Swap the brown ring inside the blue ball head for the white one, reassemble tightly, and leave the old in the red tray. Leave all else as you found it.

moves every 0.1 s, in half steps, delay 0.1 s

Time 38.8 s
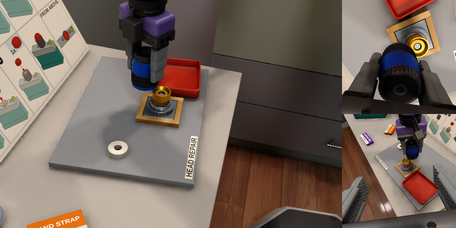C540 R543569461446550432421499562094e621555566 L496620422500600500568500426051e556525378

L457502507500630500500e458556469
L457502507500628502500e461556477
L459504507500624502500
L463506508500616502500
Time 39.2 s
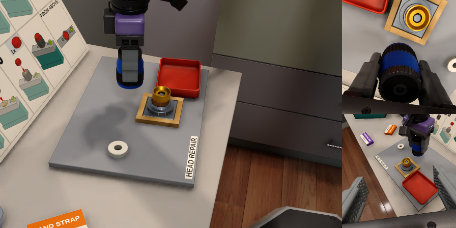C540 R543569461446550432421499562094e621555566 L489620423500600500497500400051e548534373

L470514506500598500500
L478522505500574500500
L486532503500546500500
L494540502
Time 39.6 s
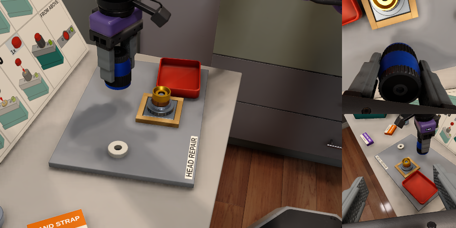C540 R543569461446550432421499562094e621555566 L483622424500600500440500420051e544542372

L498544502
L500546500e488526501
L502542500
L502538500502500500500
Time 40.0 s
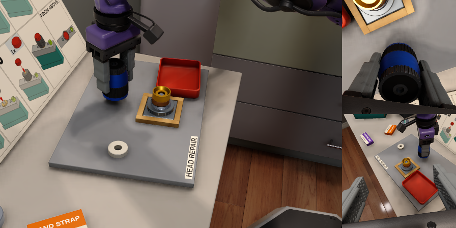C540 R543569461446550432421499562094e621555566 L482630424500600500433500426051e542547373

L502528500
L500518500
L500508500
hold
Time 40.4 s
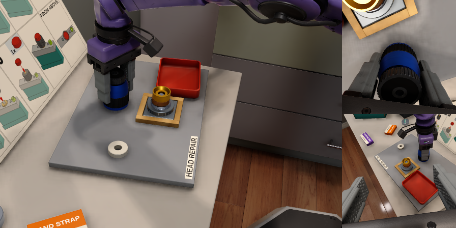C540 R543569461446550432421499562094e621555566 L482636424500600500433500426051e541549373

hold
L500502500500500500518
hold
hold
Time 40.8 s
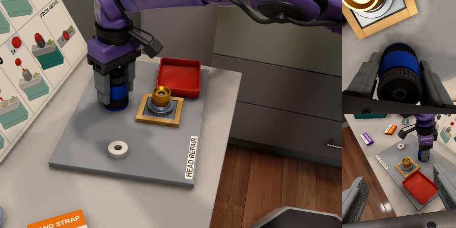C540 R543569461446550432421499562094e621555566 L482636424500600500433500426068e541550373

hold
L502498500
L502490500
L500478498
L500454498
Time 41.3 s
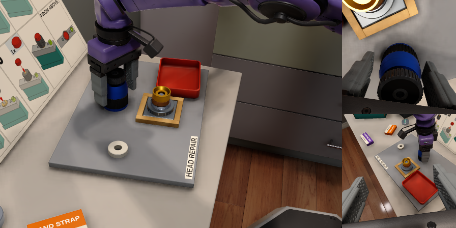C540 R543569461446550432421499562094e621555566 L482635425500600500433500426069e541550373

L500432498500502500500
L502416500500508502500
L506412500500520502500
L512428499502542506500e516470469
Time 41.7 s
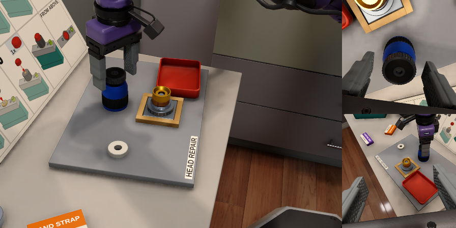C540 R543569461446550432421499562094e621555566 L482624424499600500431500428069e543545372

L518450497501568510496e513482451
L524478494501596516500
L530498494499618522500
L532510494496630526500e511512425
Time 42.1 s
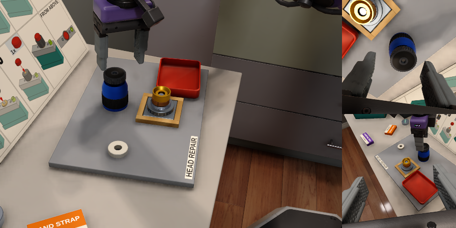C540 R543569461446550432421499562094e621555566 L485616424493600503407494463065e545541365

L534512494492632528495e511520425
L534514494486632529500e511526427
L536514494482632533500e512528433
L536514494478632535500e514528437
